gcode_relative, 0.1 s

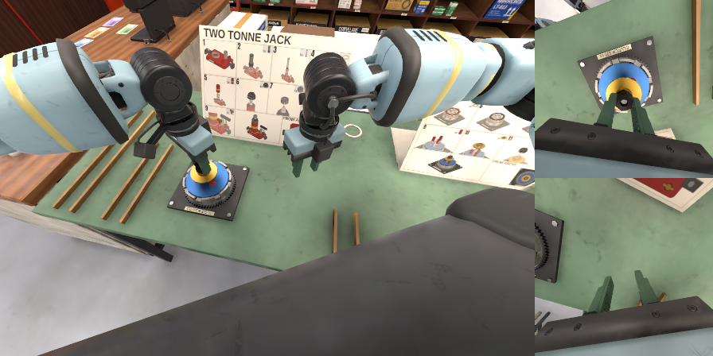R 443 -192 100, -1 1 -100, 10 -100 -1, 38. L 524 45 107, 0 0 -100, 86 51 0, 26. Base. Camera 204 -21 479, 53 -16 -83, -30 -95 0

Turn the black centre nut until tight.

T2 G91 G1 X0.0 Y0.0 Z0.0 A0.0 B0.0 C0.0 S15.4
